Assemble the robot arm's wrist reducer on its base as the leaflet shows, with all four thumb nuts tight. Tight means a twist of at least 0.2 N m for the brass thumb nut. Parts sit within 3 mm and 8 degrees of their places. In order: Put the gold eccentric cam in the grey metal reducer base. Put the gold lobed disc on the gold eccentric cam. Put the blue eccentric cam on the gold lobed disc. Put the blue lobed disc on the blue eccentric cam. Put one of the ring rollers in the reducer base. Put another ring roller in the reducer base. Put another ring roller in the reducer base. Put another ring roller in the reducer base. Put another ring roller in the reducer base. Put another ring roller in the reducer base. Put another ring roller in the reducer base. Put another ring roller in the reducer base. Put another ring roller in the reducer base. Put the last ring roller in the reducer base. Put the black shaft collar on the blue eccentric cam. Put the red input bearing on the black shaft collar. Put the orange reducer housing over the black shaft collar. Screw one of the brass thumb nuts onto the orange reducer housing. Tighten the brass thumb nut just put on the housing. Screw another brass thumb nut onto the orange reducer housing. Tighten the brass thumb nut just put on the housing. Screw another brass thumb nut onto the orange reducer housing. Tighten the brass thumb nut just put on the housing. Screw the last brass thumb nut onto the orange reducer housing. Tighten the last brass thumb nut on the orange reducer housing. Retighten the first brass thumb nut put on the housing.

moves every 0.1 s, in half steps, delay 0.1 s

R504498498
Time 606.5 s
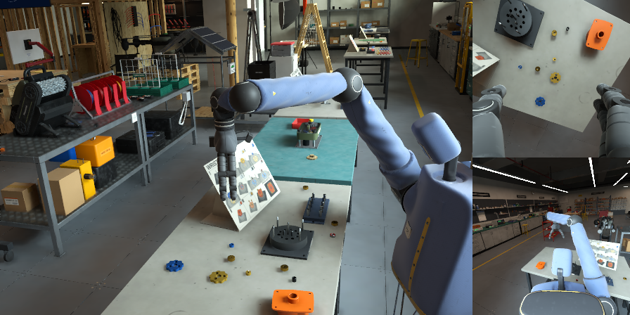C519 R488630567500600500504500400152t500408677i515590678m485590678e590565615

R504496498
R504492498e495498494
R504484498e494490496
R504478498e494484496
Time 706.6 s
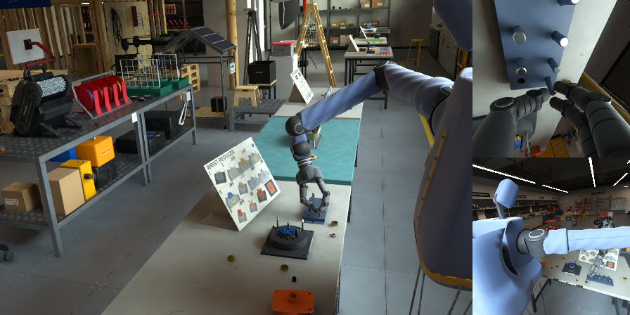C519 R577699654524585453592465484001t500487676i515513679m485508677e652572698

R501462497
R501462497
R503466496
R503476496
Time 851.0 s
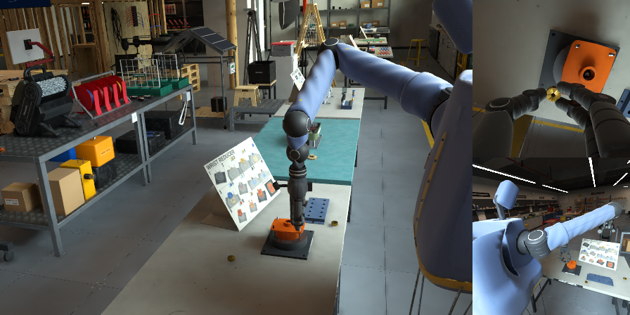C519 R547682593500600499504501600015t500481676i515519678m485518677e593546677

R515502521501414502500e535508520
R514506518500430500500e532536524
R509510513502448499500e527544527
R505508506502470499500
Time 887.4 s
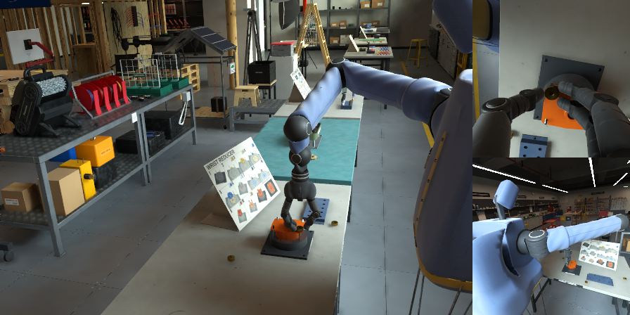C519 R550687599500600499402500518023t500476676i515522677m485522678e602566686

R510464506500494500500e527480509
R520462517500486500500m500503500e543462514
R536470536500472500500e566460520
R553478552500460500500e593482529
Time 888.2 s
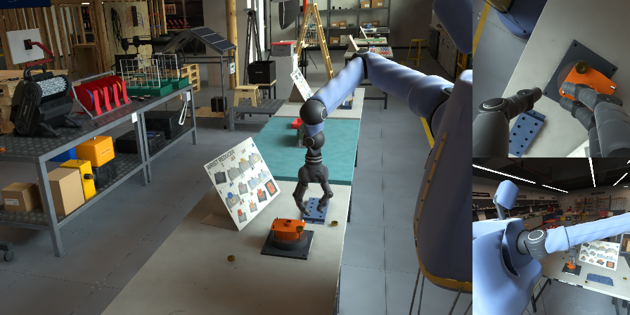C519 R565679616499600499403499478032t500472676i515527678m485526678e632560694

R579534581502438499500e653552519
R575542577502442499500
R566548568504450498500
R556554557504458500500
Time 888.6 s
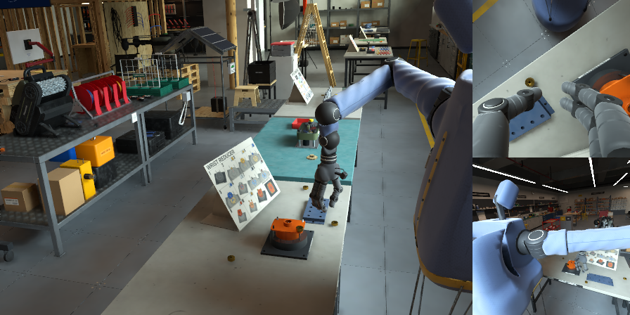C519 R580684631499600498419498442032t500472676i515527678m485526678e663571698

R537552537503470501500
R521544519502484499500
R507524505502494499500
R502508499
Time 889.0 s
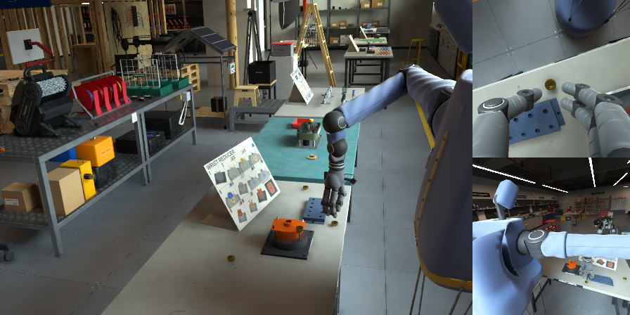C519 R590696642499600499438499422032t500472676i515527678m485526678e676577698

R501498497501500502500
hold
hold
R501502497500494500500
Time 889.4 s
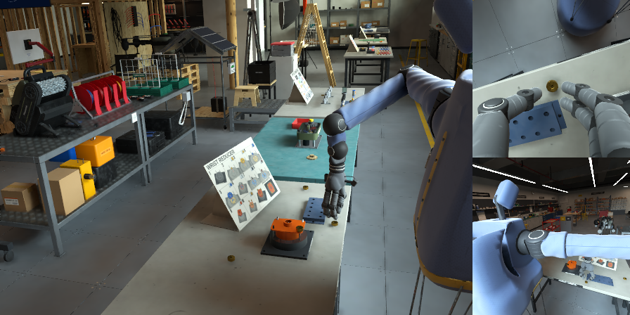C519 R591698643500600500439499421032t500472676i515527678m485526678e677578697

R500510496502486499500
R500520496502488499500
R501528497
R502530499
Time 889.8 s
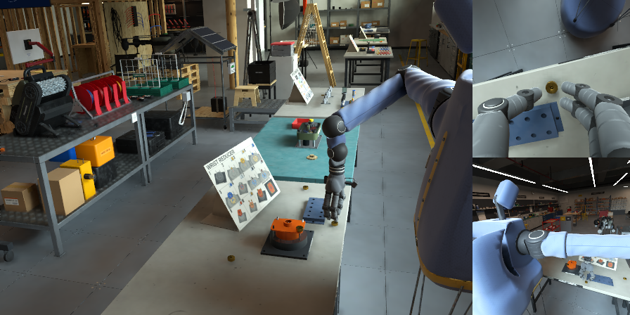C519 R591700643500600500444500417032t500472676i515527678m485526678e675578698

R504526498
R503518496
R501512497e510514497
R501506497
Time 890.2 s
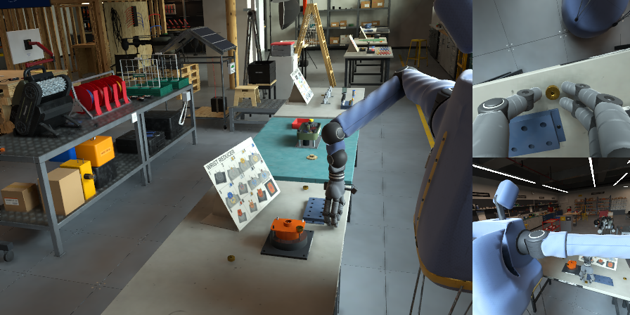C519 R591707643500600500444500417032t500472676i515527678m485526678e673579698

R501502497
hold
R501500497t500506500i500495500m500494500
Rt500512500i500489500m500489500
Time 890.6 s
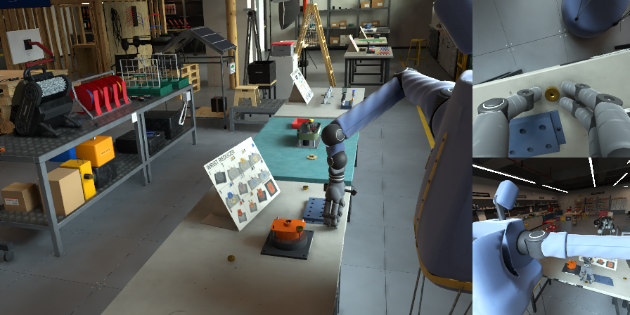C519 R591709643500600500444500417032t500472676i515527678m485526678e673581698

Rm500489500
Rt500504500i500497500m500498500
Rt500502498i500500499m500499499
Rt500506497i500498498m500496498
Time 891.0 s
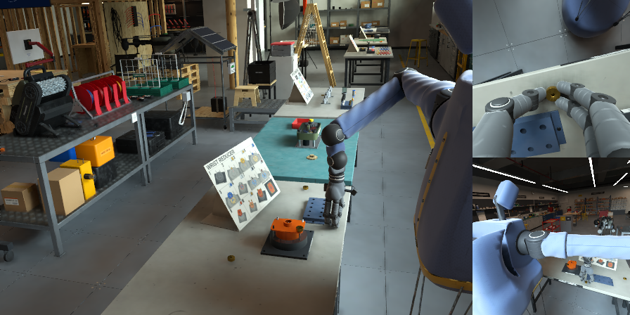C519 R591708643500600500444500417017t500480677i515519678m485519678e673580698

Rt500508496i500495498m500494497
R501498497m500494498
R501496497t500507498i500494499m500494498
R501490497
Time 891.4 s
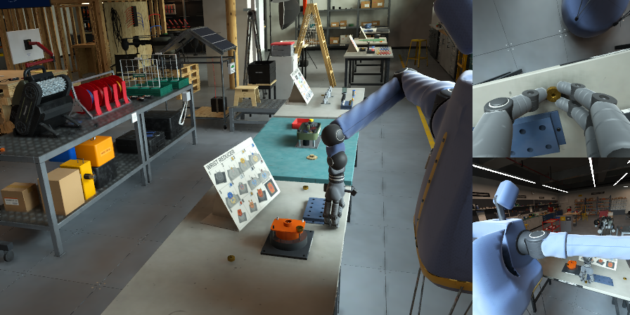C519 R591709643500600500444500417015t500482675i515519677m485518677e673581698

R501482497m500493498
R501478497
R503474496
R503468496
